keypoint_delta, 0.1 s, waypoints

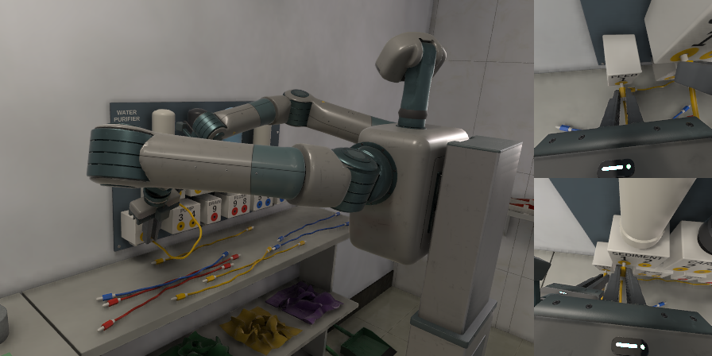R -262 370 1178, -47 83 30, 66 10 74, 14. L -306 481 1124, -22 86 46, 67 -21 72, 14. Camera 590, 2 25 97, 100 -6 0

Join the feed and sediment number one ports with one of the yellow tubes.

R493503510507499510489497490 L493501507489500492507495512
